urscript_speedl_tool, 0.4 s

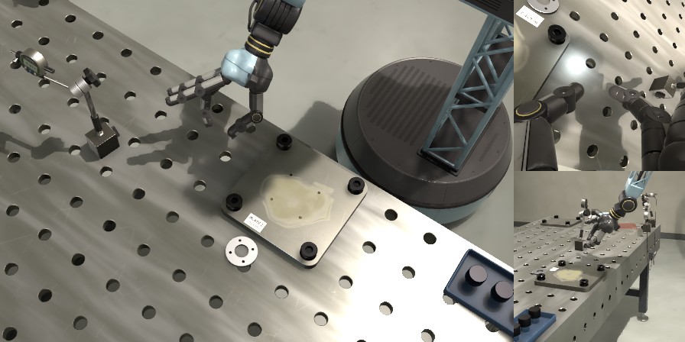R -44 1170 794, -43 73 -54, -90 -37 22, 35, tips 0 -34 176, 30 122 160, 0 24 178, -30 122 160. Camera 1298, 3 87 50, 100 -3 0

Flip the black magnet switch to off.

speedl(in_tool([-0.092, 0.179, 0.111, -0.03, 0.08, 0.64]), a=5)
rq_move(220)
set_thumb([0.000, 0.005, 0.000])
set_index([0.000, 0.001, -0.001])
set_middle([0.000, 0.001, 0.000])
set_ring([0.000, 0.002, -0.001])
